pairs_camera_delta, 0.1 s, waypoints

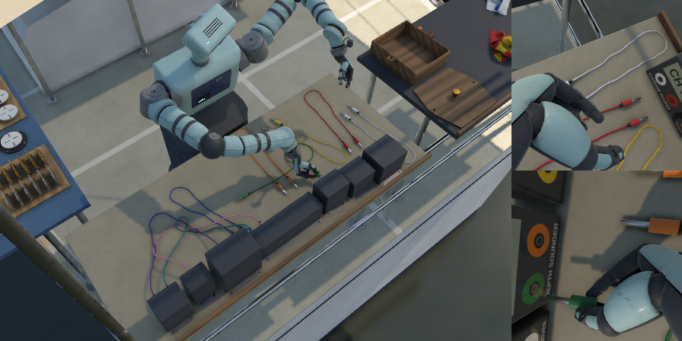R 233 12 1870, 93 32 16, -35 72 60, 3, tips 13 29 104, 13 51 105, 6 38 53. L 345 -339 1877, -17 98 -3, -67 -14 -73, 18, tips 13 -18 104, 13 -61 105, 5 -36 62. Base. Camera 1628, -3 -54 -84

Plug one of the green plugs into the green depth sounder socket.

R: position x=-1 y=+0 z=+0 rotation rx=+0.0 ry=+0.2 rz=+0.4 grip=-3 thumb thumb_x=+0 thumb_y=+4 thumb_z=-1 index index_x=+0 index_y=-4 index_z=-1 middle middle_x=+0 middle_y=-1 middle_z=+1 | L: position x=+0 y=+0 z=+0 rotation rx=-0.1 ry=-0.1 rz=+0.0 grip=+1 thumb thumb_x=+0 thumb_y=+0 thumb_z=+0 index index_x=+0 index_y=-1 index_z=+0 middle middle_x=+0 middle_y=+0 middle_z=+0 | base forward=+0 left=+0 turn_left=+0.1
